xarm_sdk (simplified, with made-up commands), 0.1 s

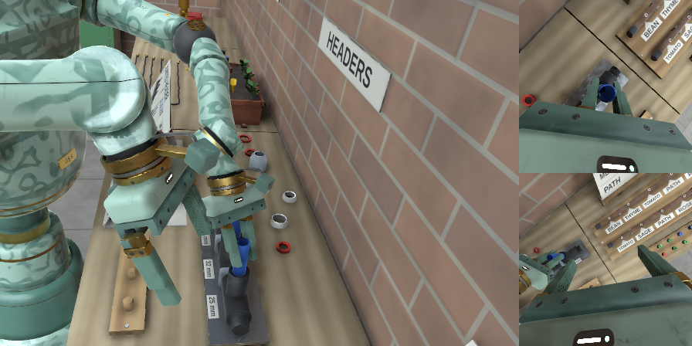R 518 -327 305, 43 -1 -90, 0 -100 1, 110. L 559 -126 133, 38 -33 -86, -64 -77 1, 24. Base. Camera 630 -683 672, -10 84 -54, 97 19 12
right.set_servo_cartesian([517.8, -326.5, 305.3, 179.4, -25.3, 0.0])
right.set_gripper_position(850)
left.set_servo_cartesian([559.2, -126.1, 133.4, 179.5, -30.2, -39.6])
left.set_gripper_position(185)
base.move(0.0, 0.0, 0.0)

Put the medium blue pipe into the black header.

right.set_servo_cartesian([518.2, -326.6, 304.9, 179.4, -25.3, 0.0])
left.set_servo_cartesian([558.7, -125.8, 130.2, 179.3, -30.0, -39.5])
left.set_gripper_position(106)
base.move(0.0, -0.2, 0.0)
